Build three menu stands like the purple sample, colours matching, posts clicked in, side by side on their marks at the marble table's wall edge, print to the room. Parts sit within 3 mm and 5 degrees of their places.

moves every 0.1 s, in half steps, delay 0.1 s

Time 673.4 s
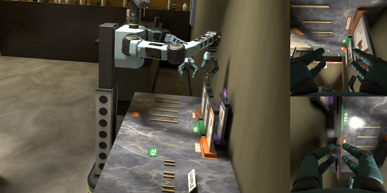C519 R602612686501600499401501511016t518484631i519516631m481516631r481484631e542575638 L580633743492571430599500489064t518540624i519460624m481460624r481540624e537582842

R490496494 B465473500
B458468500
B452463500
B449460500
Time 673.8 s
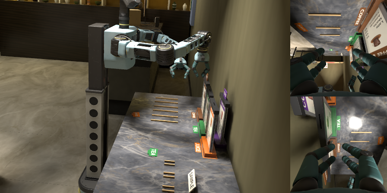C519 R583612674501600499401501511016t518484631i519516631m481516631r481484631e524575627 L561632732492571430599500489064t518540624i519460624m481460624r481540624e519582831

B446458500
B445457500
B445458500
B447460500
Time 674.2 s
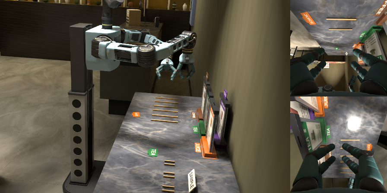C519 R558612660501600499401501511016t518484631i519516631m481516631r481484631e500575613 L536633717493571430599500489064t518540624i519460624m481460624r481540624e495582816

B451463500
B457466500
B464471500
B471477500
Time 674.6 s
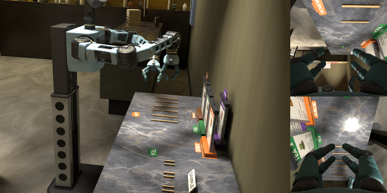C519 R538612647501600499401502511016t518484631i519516631m481516631r481484631e480575601 L516632705493571430599500489064t518540624i519460624m481460624r481540624e475582804

B479484501
B489492501
hold
hold
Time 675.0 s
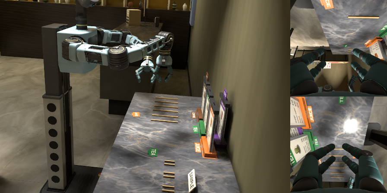C519 R532612644502600499401502510016t518484631i519516631m481516631r481484631e474575598 L510632701493571430599500490064t518540624i519460624m481460624r481540624e469582801

hold
hold
hold
hold
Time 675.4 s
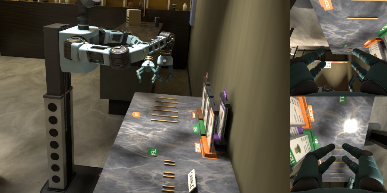C519 R533612645501600499401501510016t518484631i519516631m481516631r481484631e474575598 L510633702493571430599500490064t518540624i519460624m481460624r481540624e469582801

hold
hold
hold
L491512500505508496500
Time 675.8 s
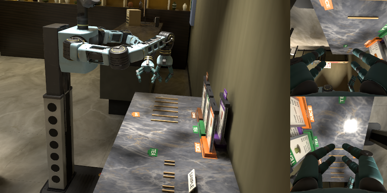C519 R533612645501600499401501510016t518484631i519516631m481516631r481484631e474575598 L511633702493571430599500489064t518540624i519460624m481460624r481540624e469582801

L475542500515528486500
L456586501531560469500e532530468
L440628505546592455500e541556452
L432656510557620443500e546578434
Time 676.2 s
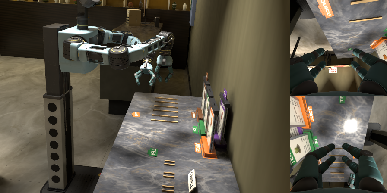C519 R532612645501600499401501510016t518484631i519516631m481516631r481484631e474575598 L505643702486580442593491465064t518540624i519460624m481460624r481540624e472585798

L438662513562636439500e544592422
L450648511562640439500r500501500e536598415
L465620505556630445500e525596415
L478586499547608453500e513586425
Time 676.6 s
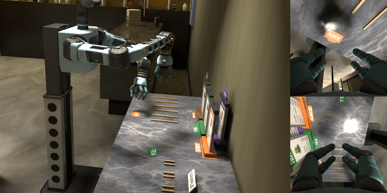C519 R532612644501600499401501510016t518484631i519516631m481516631r481484631e474575598 L497668705487598482541489409064t518540624i519460624m481460624r481540624e478599786

L488554493534578464500e503566442
L494530494522546478500e500542463
hold
hold
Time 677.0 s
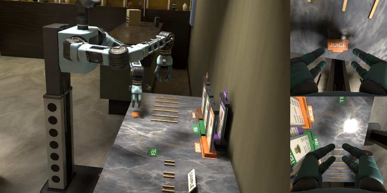C519 R532612644501600499401501510016t518484631i519516631m481516631r481484631e474575598 L496675705499600499507500400064t518540624i519460624m481460624r481540624e478608779

L497500501
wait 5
L499500502
hold
hold
hold
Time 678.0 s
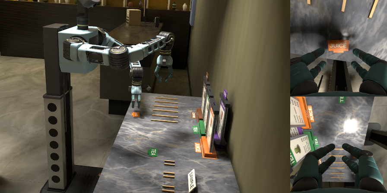C519 R532612644501600499401501510016t518484631i519516631m481516631r481484631e474575598 L496675705500600500506500400064t518540624i519460624m481460624r481540624e478608779

L502526501
L506552501
L510576503500498500500
L510580503
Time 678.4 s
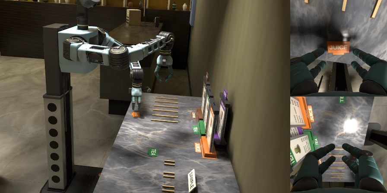C519 R532612644501600499401501510016t518484631i519516631m481516631r481484631e474575598 L497681705499600500506500400064t518540624i519460624m481460624r481540624e478610777

L505566503
L503544502
L499528502
L497518501t501496495i500506493m500506493r500494493
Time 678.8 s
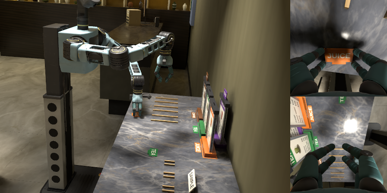C519 R532612644501600499401501510016t518484631i519516631m481516631r481484631e474575598 L498690706499600500507500400064t518540624i519460624m481460624r481540624e476613776

L498514499t501494493
L498514499t500494493i500506493m500506493r500493493
Lt500498498i500502498m500499500r500501500
Lt500498501i500504501m500504501r500496501
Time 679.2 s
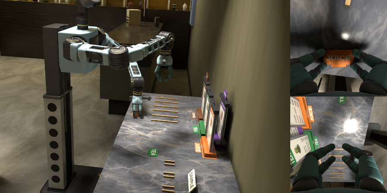C519 R532612644501600499401501510016t518484631i519516631m481516631r481484631e474575598 L498692705500600500507500400057t519536618i519463619m481463619r481536618e476613775

L499506502t500495500i500509499m500509499r500492499
Lt500493499i500513498m500513498r500488498
L499506502t500493499
L499498502
L499490502i500512498m500512498
L499476502
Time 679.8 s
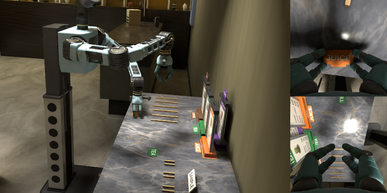C519 R532612644501600499401501510016t518484631i519516631m481516631r481484631e474575598 L498692706500600500507500400057t519536619i519463619m481463619r481537619e476613775

L497464501
L497456501
L497456501
L498468499
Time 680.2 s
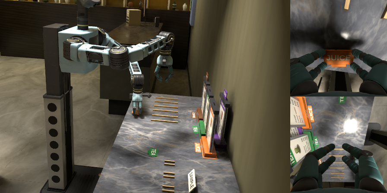C519 R532612644501600499401501510016t518484631i519516631m481516631r481484631e474575598 L498686706500600500507500400057t519536619i519463619m481463619r481536619e477611777

hold
L498492499
hold
hold
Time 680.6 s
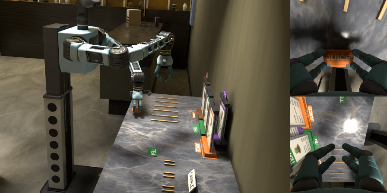C519 R532612644501600499401501510016t518484631i519516631m481516631r481484631e474575598 L498684706500600500507500400057t519536619i519463619m481463619r481536619e477611777

hold
hold
B504495500
B511487500
B519478499
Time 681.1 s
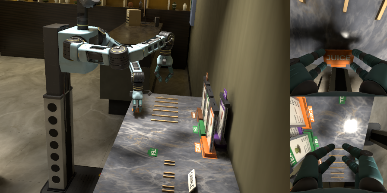C519 R533611643502600499401502510016t518484631i519516631m481516631r481484631e475575595 L499683704500600500507500400057t519536619i519463619m481463619r481536619e479611775

B525469499
B532461499
B537455499
B541451499
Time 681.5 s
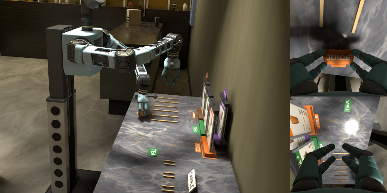C519 R544612625501600499401501511016t518484631i519516631m481516631r481484631e486575579 L510684687500600500506500400057t519536619i519463619m481463619r481536619e490611758

B543448499
B544447499
B544447498
B542449498
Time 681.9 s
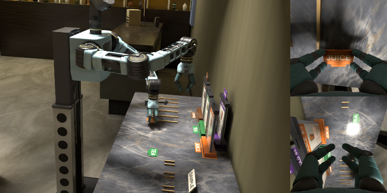C519 R559612601501600499401501511016t518484631i519516631m481516631r481484631e500575555 L525684663500600500506500400057t519536619i519463619m481463619r481536619e505611734

B538453499
B533460499
B527467499
B521475499
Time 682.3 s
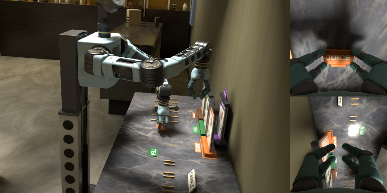C519 R571612581501600499401501511016t518484631i519516631m481516631r481484631e512575535 L537684643500600500506500400057t519536619i519463619m481463619r481536619e517611715

B513484500
B506493500
hold
hold
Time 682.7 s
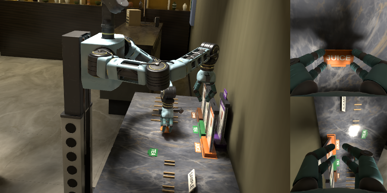C519 R574612577501600499401501511016t518484631i519516631m481516631r481484631e515575531 L540684638500600500506500400057t519536619i519463619m481463619r481536619e520611710

hold
hold
hold
hold
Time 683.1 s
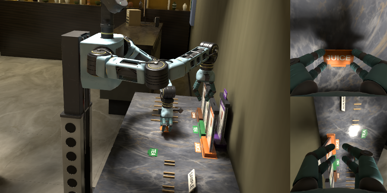C519 R574612577501600499401501512016t518484631i519516631m481516631r481484631e515575531 L540684639500600500506500400057t519536619i519463619m481463619r481536619e520611710

hold
hold
hold
hold
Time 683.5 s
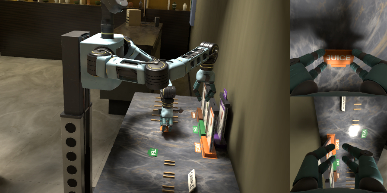C519 R574612577501600499401501512016t518484631i519516631m481516631r481484631e515575531 L540684639500600500506500400057t519536619i519463619m481463619r481536619e520611710

R492500502507508508500t500498500i500502500m500502499r500498500 L500482491496512491500
R483504506514518517500 L502462480492524482500
R472512514522530531500m500502500 L508432461485542469500
R463520521527540538500e503514504 L514406442483554461500
R461528529527546545500e502514505 L522386425482560455500
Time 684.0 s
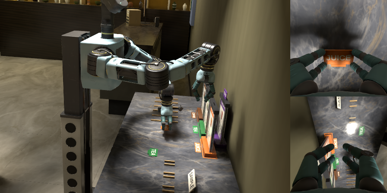C519 R571613579492599507403491521020t518482631i519518631m481518631r481482631e515577531 L541677635509599495492495400057t519536619i519463619m481463619r481536619e521608712

R463532534528550548500 L524374413480564454500
R469532538527552550500 L526374409476564452500
R475532541527552550500 L526380409475564451500
R479532541524552550500 L526392416474562449500
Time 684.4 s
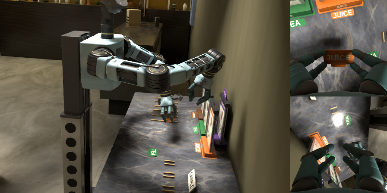C519 R566618584472592526417463542020t518482631i519518631m481518631r481482631e515581533 L546658621529593477457491410057t519536619i519463619m481463619r481536619e525602710

R483530539525550549500 L523408426474560449500
R487524532521544544500 L516430443475552454500
R489518524519536536500 L511452460480542461500
R492512514512524527500 L507472476484528471500
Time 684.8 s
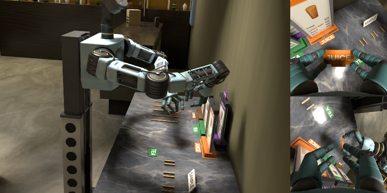C519 R563622590459578547443438554020t518482631i519518631m481518631r481482631e515587534 L550644609541579454430495429057t519536619i519463619m481463619r481536619e526599711

R492508509510516519500 L502484488489518478500
L499492493493512487500
R496502503503506506500
R497500501
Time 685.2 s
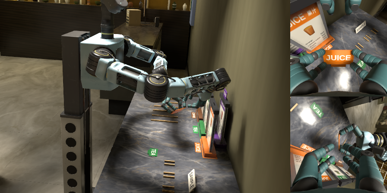C519 R562624592456571554455430555020t518482631i519518631m481518631r481482631e515590535 L550641607544572446422500437057t519536619i519463619m481463619r481536619e525599713

L500500500498500499500
L499500502498500499500
hold
hold
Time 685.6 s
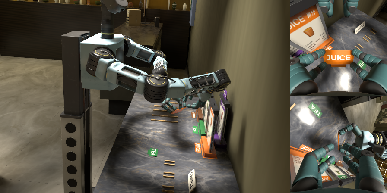C519 R562624592456571555456429555020t518482631i519518631m481518631r481482631e515590535 L551641607544571445422500438057t519536619i519463619m481463619r481536619e525600714

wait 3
R497500501 Li500513498m500513497r500489498
R496500503
hold
hold
R497498501
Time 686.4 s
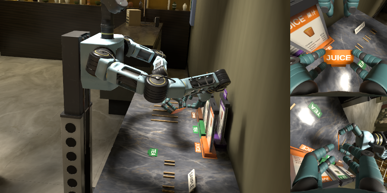C519 R562624593456571555456429555020t518482631i519518631m481518631r481482631e515590535 L551641607544571444422500438057t519537619i519464620m481464619r481537619e525600714

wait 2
R482522520503500499500
R467548539
R452570553504500500500e483542493
R450574557505502503500e484542496
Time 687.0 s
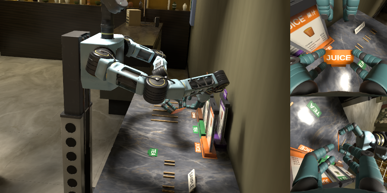C519 R560628596456570556456429555020t518482631i519518631m481518631r481482631e514594534 L551641607544571444422500438057t519537619i519464620m481464619r481537619e525600714

R458558545
R471540532
R480524519
R486516513
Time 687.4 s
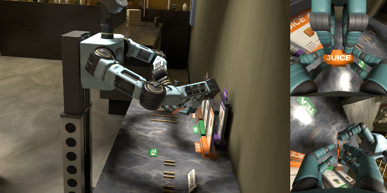C519 R554637603455568558457427554020t518482631i519518631m481518631r481482631e512598533 L551641607544571444422500438057t519537619i519464620m481464619r481537619e525599714

R491510508
hold
hold
Rt500504500i500495500m500495500r500505500
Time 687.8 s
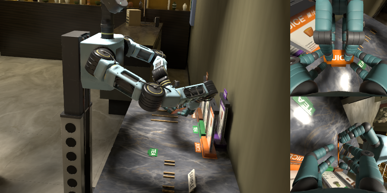C519 R553639604455568558458427554020t518482631i519518631m481518631r481482631e511599533 L551641607544571444422500438057t519537619i519464620m481464619r481537619e525599714

hold
Rm500495500
Rt500504500i500495500m500495500r500505500
Rt500504500i500495500m500495500r500505500
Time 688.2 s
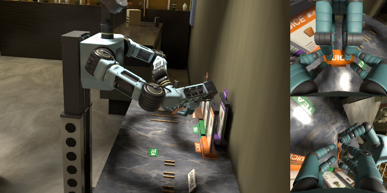C519 R553639604455568558457427554012t518486631i519514631m481514631r481487631e511599533 L551641607544571444422500438057t519537619i519464620m481464619r481537619e525599714

Ri500495500m500495500
Rt500504500i500495500m500495500r500505500
Rt500504501i500495500m500495500r500505500
Ri500495500m500495500r500499500
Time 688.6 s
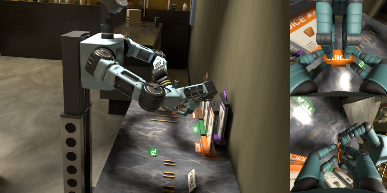C519 R553639604455568558458427554001t518491631i519508631m481508631r481491631e511599533 L551641607544571444422500438057t519537619i519464620m481464619r481537619e525599714

Rt500501499i500497498m500496498r500504498
Rt500505497i500490495m500489495r500511495
Rt500510494i500484491m500483491r500519491
Rt500512494i500482490m500482490r500520490
hold
Rm500482490
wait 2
L496498500t500496500i500506499m500506499r500494500
L494494503t500501500i500501500m500501500r500501500
L492492507t500503504i500498504m500497504r500503504
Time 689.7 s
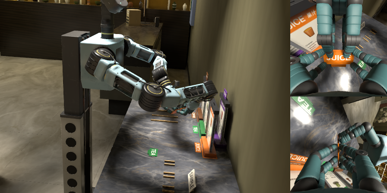C519 R553639604455568558458427554000t518492630i519506630m481506631r481493631e511599533 L551641607544571445422500438057t519537619i519464620m481464619r481537620e525599714

L490486510i500497504r500503504
L486478517m500497504
L480470523
L473460531m500499501
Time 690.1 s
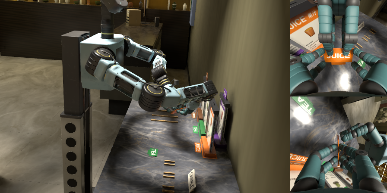C519 R553639604455568558457427554000t518492630i519506630m481506631r481493631e511599533 L549639609544571444422500438063t519540623i519461623m481461623r481540623e524598716

L470456533
L476464526
hold
L493490505
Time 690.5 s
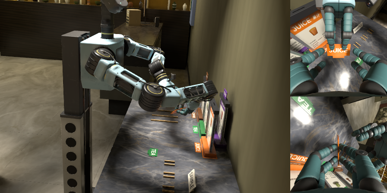C519 R553639604455568558457427554000t518492630i519506630m481506631r481493631e511599533 L545633613544570444422500438063t519540623i519460624m481460624r481540624e522595720

hold
hold
hold
L497500501 B500501500
B500508500
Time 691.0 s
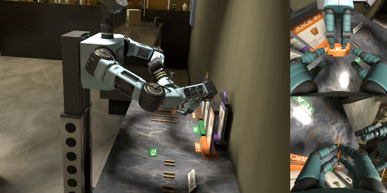C519 R553639604455568558457427554000t518492630i519506630m481506631r481493631e511599534 L545632614544571444422500438063t519540623i519460624m481460624r481540624e522595721

B500522500
B499538499
B499548499
B499552499
